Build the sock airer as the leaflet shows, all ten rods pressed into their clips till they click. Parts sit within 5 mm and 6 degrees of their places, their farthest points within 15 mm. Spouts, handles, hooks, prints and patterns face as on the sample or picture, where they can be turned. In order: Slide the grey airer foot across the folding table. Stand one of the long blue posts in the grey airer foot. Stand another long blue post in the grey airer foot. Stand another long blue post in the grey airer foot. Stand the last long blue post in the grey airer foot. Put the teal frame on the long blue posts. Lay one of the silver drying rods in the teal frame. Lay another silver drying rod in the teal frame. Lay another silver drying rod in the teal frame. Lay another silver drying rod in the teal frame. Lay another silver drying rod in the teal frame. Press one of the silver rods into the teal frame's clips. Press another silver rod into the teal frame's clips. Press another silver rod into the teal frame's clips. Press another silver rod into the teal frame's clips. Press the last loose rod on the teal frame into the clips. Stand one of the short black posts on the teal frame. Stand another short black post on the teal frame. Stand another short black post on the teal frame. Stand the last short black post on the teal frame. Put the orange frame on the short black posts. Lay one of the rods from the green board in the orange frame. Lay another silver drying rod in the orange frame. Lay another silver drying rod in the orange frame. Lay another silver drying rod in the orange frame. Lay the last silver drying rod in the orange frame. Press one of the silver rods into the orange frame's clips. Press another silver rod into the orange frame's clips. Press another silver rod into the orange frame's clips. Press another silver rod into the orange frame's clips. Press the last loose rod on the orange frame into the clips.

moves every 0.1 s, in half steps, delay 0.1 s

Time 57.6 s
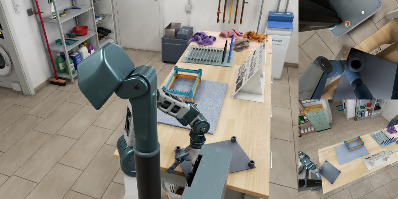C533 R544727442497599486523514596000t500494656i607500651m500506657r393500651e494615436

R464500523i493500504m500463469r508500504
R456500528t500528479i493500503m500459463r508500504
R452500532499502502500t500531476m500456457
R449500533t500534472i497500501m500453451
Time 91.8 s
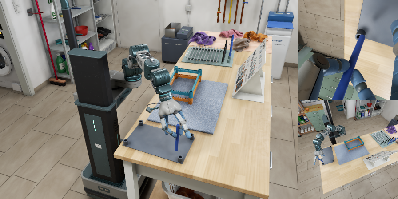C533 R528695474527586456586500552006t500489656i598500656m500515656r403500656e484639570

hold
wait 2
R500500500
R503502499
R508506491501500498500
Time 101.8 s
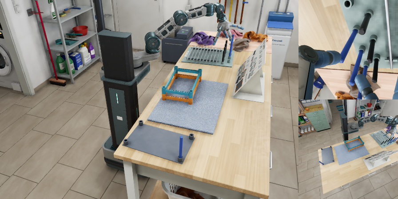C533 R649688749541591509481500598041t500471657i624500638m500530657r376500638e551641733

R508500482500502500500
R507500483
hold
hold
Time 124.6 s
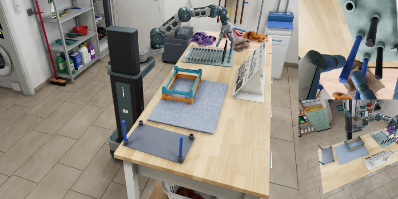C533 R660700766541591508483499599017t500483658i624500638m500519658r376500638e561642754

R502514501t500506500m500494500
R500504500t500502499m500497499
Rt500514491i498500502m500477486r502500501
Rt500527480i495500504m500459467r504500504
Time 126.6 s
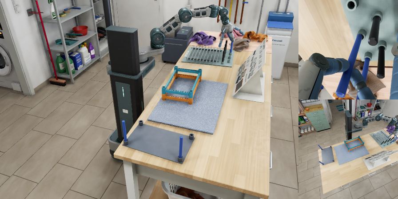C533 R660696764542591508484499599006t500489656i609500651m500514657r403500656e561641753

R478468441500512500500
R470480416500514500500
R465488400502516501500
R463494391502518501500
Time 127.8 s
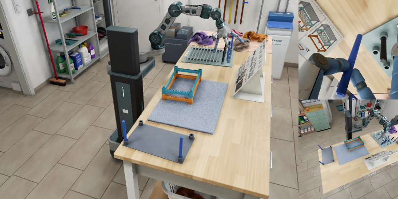C533 R637689702542590493521498598006t500489656i609500650m500514657r403500656e542625732

R463494391499518502500
R463496391499520502500
R461496390499520502500
R458496391500520500500
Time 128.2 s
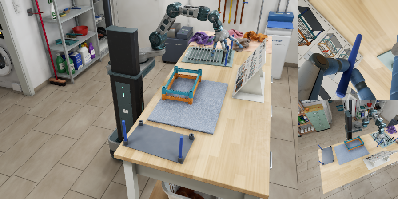C533 R628688679540591487534499594006t500489656i609500650m500514657r403500656e540624724

R456498395500518500500
R454498395498518499500
R454500395497518501500
R449502395499518502500
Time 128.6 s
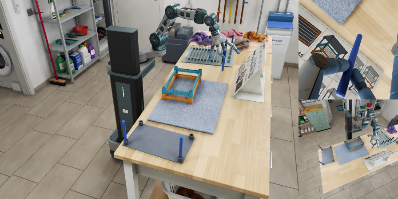C533 R618687657538591481546499589006t500489656i609500650m500514657r403500656e537624715

R446504398500520500500
R443502398500520500500t500531477m500451450
R442502400497518501500
R442506400497518501500
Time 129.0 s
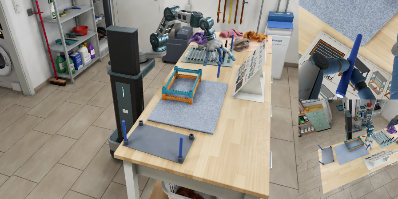C533 R605688636534591476558500582006t500489656i609500650m500514657r403500656e535625705

R441508402500518500500
R440506404500520500500
R440506404500520500500
R441506402498518499500
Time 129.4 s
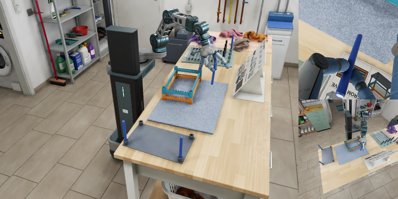C533 R592690615531591471569500573006t500489656i609500650m500514657r403500656e532628694

R439506401498518499500
R439504401500518500500
R441504402500518500500
R441506402500518500500
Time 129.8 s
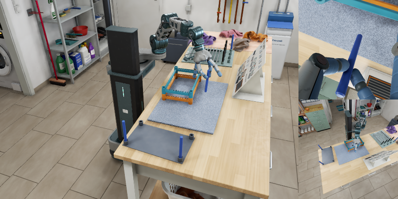C533 R579691595527591468577500563006t500489656i609500650m500514657r403500656e528632680

R439506401500520500500
R440506404500520500500
R442506405498518499500m500451449
R449506416498514499500
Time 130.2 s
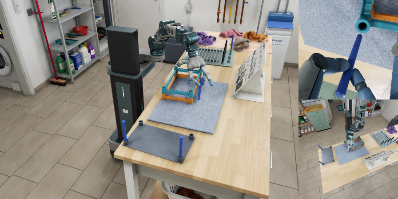C533 R565692574522591464585500552006t500489656i609500650m500514657r403500656e524639664

R459504435498512499500
R475502458498508499500
R491500483
hold
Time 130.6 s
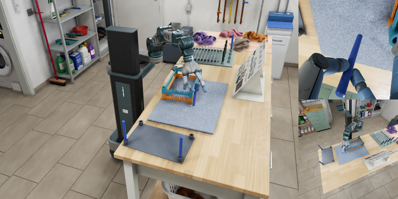C533 R559693565520591463588500547006t500489656i609500650m500514657r403500656e521643656

hold
hold
hold
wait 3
R499500502
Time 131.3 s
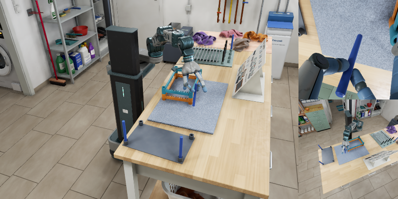C533 R559693565520591462588500547006t500489656i609500650m500514657r403500656e521643656

hold
hold
hold
B497500500
Rt500530478m500450448 B488500502
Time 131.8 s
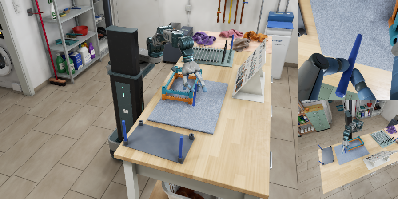C533 R559693565520590462588500547006t500489656i609500650m500514657r403500656e521643656

B476500504
B463500506
R498502496503500499500 B453500508
R499500497 B445499510
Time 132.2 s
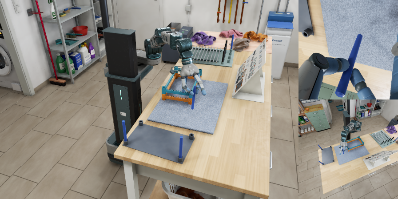C533 R555693553520591463588500548006t500489656i609500650m500514657r403500656e515643643

B439499511
B437499510
B438500509
B441500509
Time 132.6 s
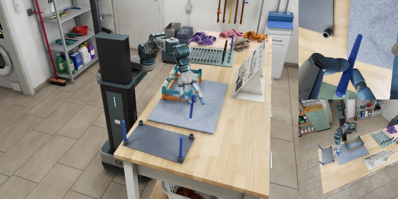C533 R550693531522591464586499551006t500489656i609500650m500514657r403500656e507643619

B447500509
B456500508
B466500506
B478500504
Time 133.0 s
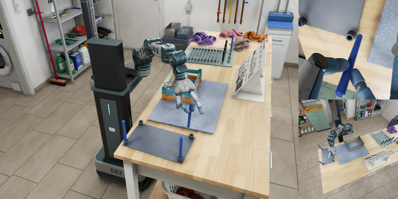C533 R546693514523591465585499553006t500489656i609500650m500514657r403500656e501643602

hold
hold
hold
hold
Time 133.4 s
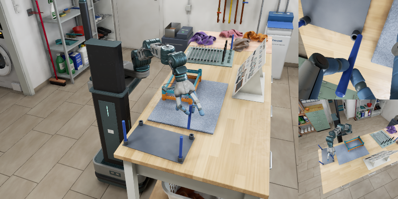C533 R546693513523591465585499553006t500489656i609500650m500514657r403500656e501643600

hold
hold
hold
hold
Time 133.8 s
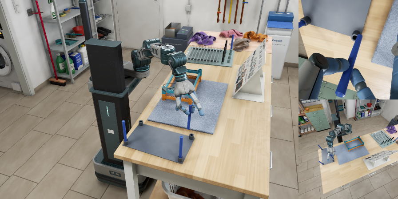C533 R546693513523591465585499553006t500489656i609500650m500514657r403500656e501643600

R505504491501500498500m500450447
R511508481
R513512473502500497500
R511514476
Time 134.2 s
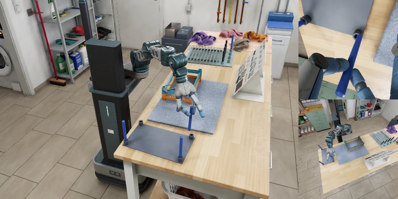C533 R547694509524591466585498553006t500489656i609500650m500514657r403500656e500647595

R507520483500500496500
R506526490500500496500
R503528495
R499530497
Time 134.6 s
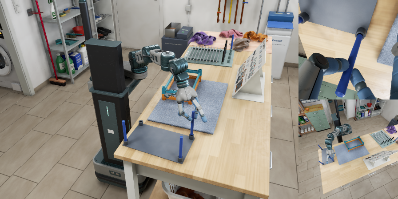C533 R549699507526590466585496553006t500489656i609500650m500514657r403500656e500650592

R499532502
R501540503
R502542501
R502540501
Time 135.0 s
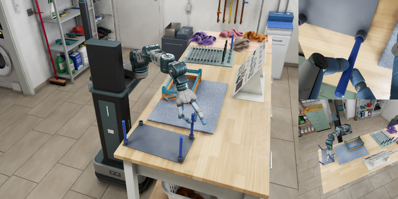C533 R548703507527590465585496553006t500488656i609500650m500513657r403500656e500650594

R502538501
R501536503
Rt500533473m500453454
R502530501
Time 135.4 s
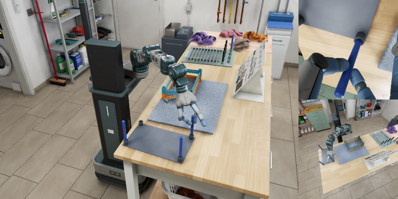C533 R548704507527589464585496553006t500489656i609500650m500513657r403500656e501650595

R500518500
R500504500
R500502500
hold
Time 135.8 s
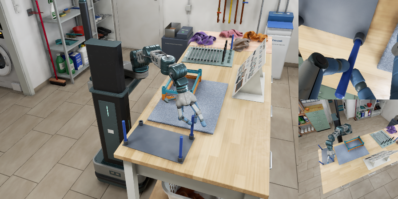C533 R548705507526590466585495553006t500489655i609500650m500514657r403500656e500650594

hold
R500500500t500518489m500471481
R500498500t500501500m500501500
R502496501t500498500m500502500
R501492503t500496500m500503500
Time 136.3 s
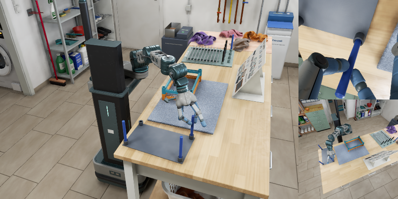C533 R548704507526590466585495553009t500488656i609500650m500516658r403500656e500650594

R493476512t500489500i504500497m500509499r492500496
R486460524t500483500i507500495m500514499r483500490
R486454536499496502500t500487501m500511500r482500489
R492458546499492502500i506500495m500506500r484500489
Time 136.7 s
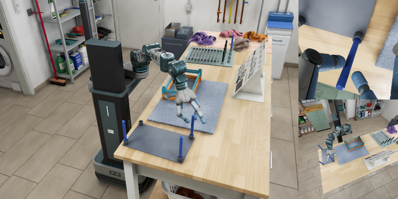C533 R547698510526590466585496553034t500474656i613500647m500527657r392500650e500645598

R508470567499488502500t500499501i506500495r488500491
R523480589499486502500i506500495
R535488605501484503500t500500501i506500494r495500496
R537494609501482503500
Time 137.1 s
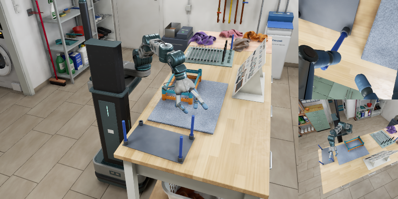C533 R550693525528590467580497561040t500471657i620500642m500530657r378500640e501635614

R537496609501482503500i503500497
R541496611499482502500
R541496611499482502500
R540498608501482503500
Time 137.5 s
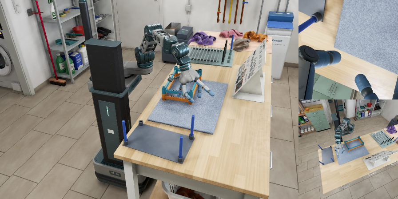C533 R559692548532590470571498571041t500470658i624500639m500530657r376500638e504628632

R540496608502482501500
R542496609502480501500
R539496610500480500500
R539496610500482500500
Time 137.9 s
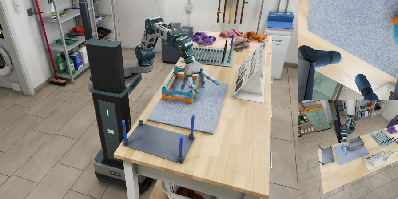C533 R568691571535590475560499580041t500470658i624500638m500530657r376500638e504623647

R540496608502482501500
R542496609502480501500
R542498609502480501500
R541496611502482501500
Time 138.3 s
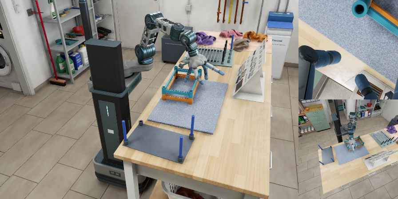C533 R578690594538590480549499587041t500470658i624500638m500530657r376500638e504621660

R539496610502482501500
R540496608501480498500
R540496608501480498500
R542496609502480501500
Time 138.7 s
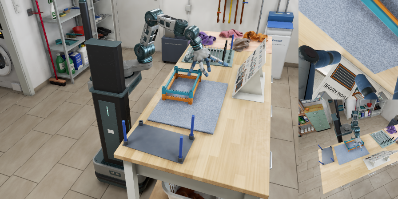C533 R587690617541590486536498593041t500470658i624500638m500530657r376500638e504619670

R542498609502482501500
R542498609501482498500
R540496608501480498500
R540496608502480501500
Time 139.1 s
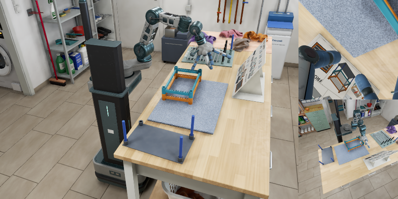C533 R596689640542590492524497597041t500470658i624500638m500530657r376500638e506619678

R540496608502482501500
R540496608500482500500
R540496608500480500500
R542496609500480500500
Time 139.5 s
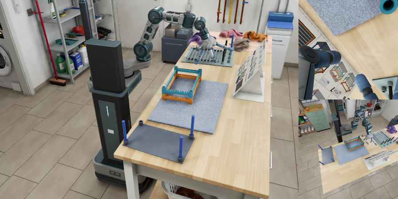C533 R605688662542591498510497599041t500470658i624500638m500530657r376500638e510621684

R542498609501482498500
R541496611499482497500
R539496610498482499500
R540496608500482500500
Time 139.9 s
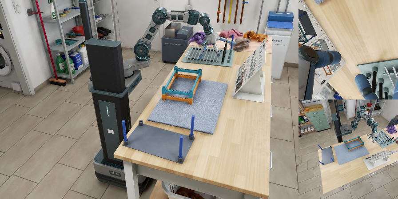C533 R615687685542591504496498600041t500470658i624500638m500530657r376500638e517625690

R542498609500482500500
R542498609499480497500
R541498606499480497500
R538498600498482499500
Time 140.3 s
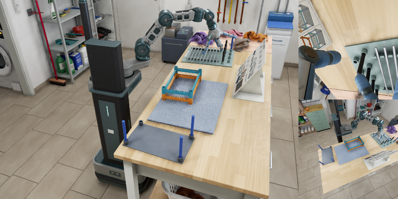C533 R624687708541591509483499598041t500470658i624500638m500530657r376500638e527632697

R532498581498486499500
R523500561499490497500
R512498532
hold
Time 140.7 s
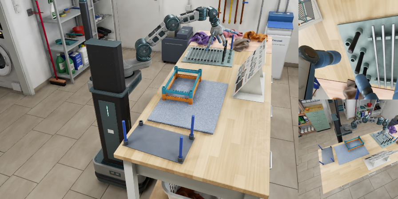C533 R630687724541591511474500597041t500470658i624500638m500530657r376500638e534641702

hold
R501500498
hold
B503500500
